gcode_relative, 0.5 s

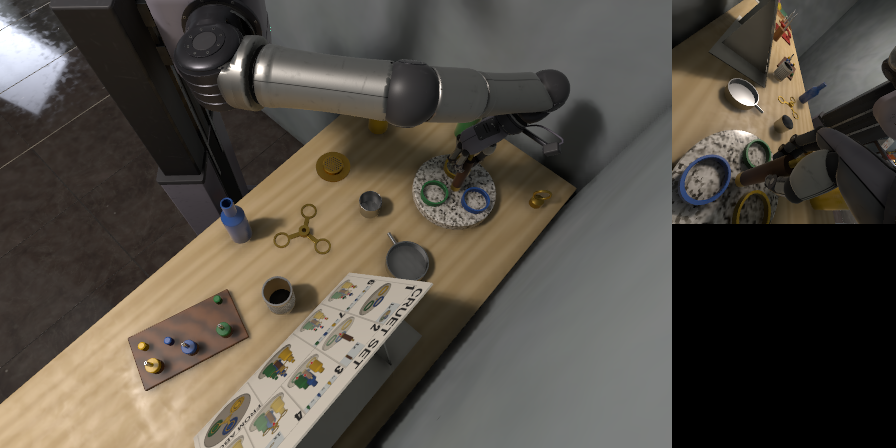R 513 -171 123, 1 0 -100, -98 -21 -1, 15, tips 11 25 104, 19 53 104, 6 53 105, -8 36 47. Base. Camera 234 -641 873, 1 42 -91, 100 -2 0

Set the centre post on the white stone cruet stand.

G91 G1 X0.6 Y-0.2 Z1.7 A0.0 B-0.4 C-8.5 S14.5
M100 (thumb) -3.4 -14.2 3.3
M100 (index) 1.1 6.7 1.8
M100 (middle) 0.0 3.9 0.9
